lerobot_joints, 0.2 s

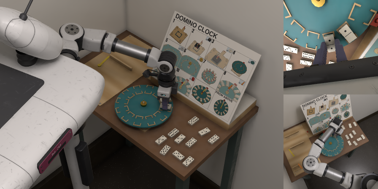R joints -32 99 99 111 85 78 -1, 673 -175 55, 0 0 -100, 97 24 0, 21. Torso joints 626. Base. Camera -527 -735 1422, 62 35 -70, 47 -88 -2
{"j1.pos": -32.4, "j2.pos": 98.6, "j3.pos": 99.3, "j4.pos": 110.9, "j5.pos": 85.4, "j6.pos": 78.3, "j7.pos": -1.4, "grip.pos": 19, "t1.pos": 626.2, "forward.pos": 0.0, "left.pos": 0.0, "turn_left.pos": 0.0}

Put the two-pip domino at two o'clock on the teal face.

{"j1.pos": -32.4, "j2.pos": 98.5, "j3.pos": 99.4, "j4.pos": 110.9, "j5.pos": 85.5, "j6.pos": 78.2, "j7.pos": -1.7, "grip.pos": 0, "t1.pos": 626.2, "forward.pos": -0.2, "left.pos": -0.1, "turn_left.pos": 0.0}
